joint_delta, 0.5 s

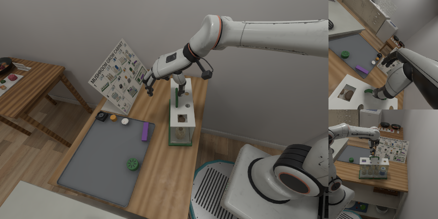R joints 16 -5 113 23 53 -79, 582 -33 312, 7 -1 -100, 88 47 6, 103, tips 21 6 177, 33 130 178, 9 131 178, -14 57 94, -30 55 85. Torso joints 573. Base. Camera 341 312 791, 34 -46 -82, -83 -55 -4

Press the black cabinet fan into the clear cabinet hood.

R323575421340349855470t500514500i500486500m500483500r500500500l501499501 B500500500
